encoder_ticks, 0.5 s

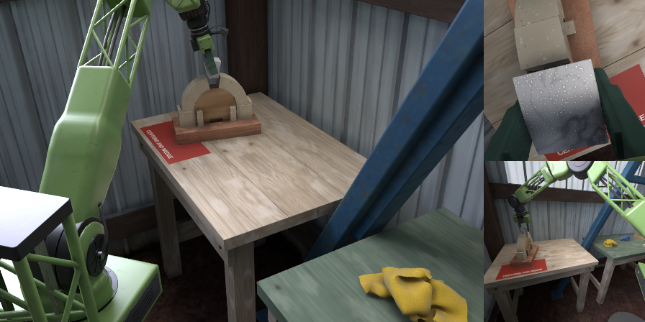R joints -7 47 71 -15 57 74, 1045 70 248, 12 -21 -97, -85 -52 1, 50. Torso joints 642. Base. Camera -512 -571 815, 82 29 -49, 31 -95 -4
1966,2582,2858,1874,2700,2885,50,642,0,0,2048

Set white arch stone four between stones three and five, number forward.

1962,2604,2843,1871,2692,2894,39,642,0,0,2048
